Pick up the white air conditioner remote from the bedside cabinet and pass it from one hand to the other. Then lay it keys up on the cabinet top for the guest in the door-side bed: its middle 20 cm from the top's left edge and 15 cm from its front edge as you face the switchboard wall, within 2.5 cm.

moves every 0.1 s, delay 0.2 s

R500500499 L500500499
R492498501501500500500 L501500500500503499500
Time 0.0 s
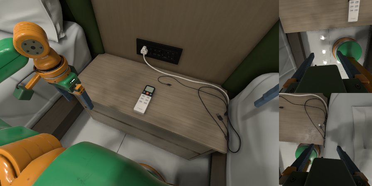C555 R599581292500600500592500461080e589530243 L448593306500600500592500461080e409551277

R480495504502500499500 L502499501501507499500
R468494507504499499500 L503499502501511498500
R458496510505499499500 L503499503501515497500
R452499512506499499500 L504499504501516496500
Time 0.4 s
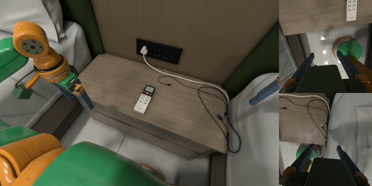C555 R594580294501600502592500461080e588530243 L448593306501600500589499454080e409551277

R450502512507499499500e492491506 L504500503501517496500
R451506512507500499500 L504500503501517496500
R451509512507500500500 L504499503501517496500
R452512512507499500500 L504499502501517497500
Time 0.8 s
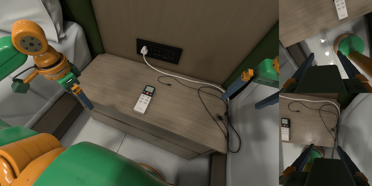C555 R574580299505599512593500462080e586526244 L450593308507600500575495434080e410551277

R453513511507498499500 L504499502501516497500
R453515511507499499500 L504499502501516497500
R453517512508499500500e477497521 L504499502501517496500
R454519512508499500500 L504499502501517496500
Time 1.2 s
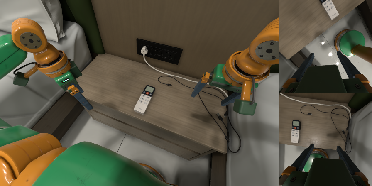C555 R553585305508597522593500463080e580524251 L452592309512599499555492417080e410551277

R455520511508498499500 L504499502501517496500
R455521511508498499500 L504499503502517497500
R456522511508499499500 L504499502501516497500
R456523511507499499500 L504499501501516496500
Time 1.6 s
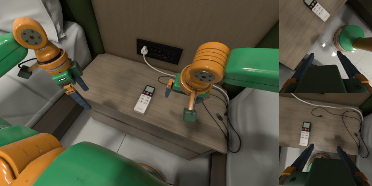C555 R534593311511594533594501465080e568524261 L453592311517598496531491406080e410551278

R457524510507498499500e458513516 L504499502501517496500
R458524510507498500500 L504499503501517497500
R460523510507499500500e463525511 L504499502501516497500
R466520508506499500500e472530509 L503499501501513497500
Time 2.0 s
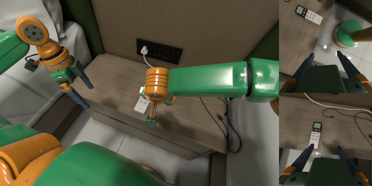C555 R518602315513590541594502466080e551529269 L455592312521598493509491401080e411550279

R474515506505499500500e480526505 L502499501501509498500
R484509503e488516502 L502499500501505499500
R494504501 L501500500500502499500
hold
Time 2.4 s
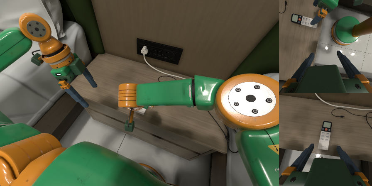C555 R503611319514587548594503467080e538539272 L456591313523597489488492401080e412548281

L501500499500500500500
hold
L500499499
hold
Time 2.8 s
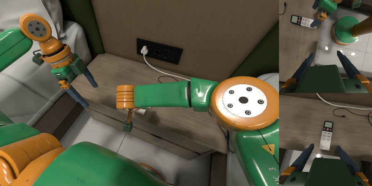C555 R502611319514586548594503467080e537541273 L456591313523597489487492401080e412548281

hold
hold
R501500498
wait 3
R500502499 L501503499
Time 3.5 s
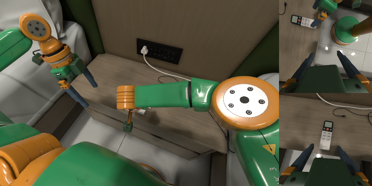C555 R502611319514586548594504467080e537541273 L456591313523597489487492401080e412548281

R500509499e500511500 L501510499e500509500
R501518500e500519500 L500517499e500518500
R501522500e500523500 L500522499e500522500
R500522499e499522500 L500522499e500521500
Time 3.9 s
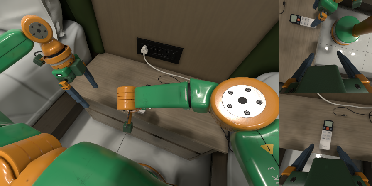C555 R502612319514586548594504467080e537540273 L456592313523597489487492401080e412547281

R500519499e499520500 L501519499e500520500
R500512499e500514500 L501512499e501515501
hold
hold
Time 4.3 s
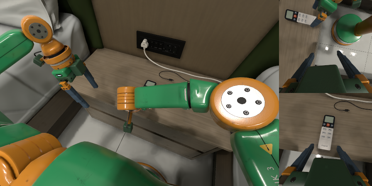C555 R502612319514586548594503467080e537540273 L457592313523597489487492401080e412548281

hold
L500500499
hold
R501502501
R502508505
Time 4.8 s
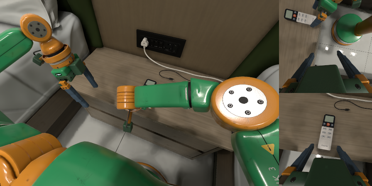C555 R502612319514586548594503467080e537541273 L456592313523597489487492401080e412548281

R502514509
R501516510
R502514508
R502511506
